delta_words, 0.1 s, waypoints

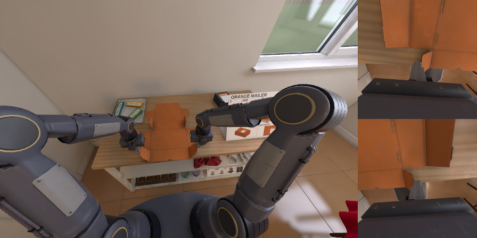R 112 603 359, -2 100 0, 100 2 9, 0. L -227 603 329, 3 100 0, 100 -3 9, 0. Base. Head -8 47. Camera 676, 0 73 69, 100 0 0

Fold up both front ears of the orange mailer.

R left 51 up 6 near 5 ccw 1 tipleft 1 open 1 L right 51 up 7 away 4 tipright 1 B500501500
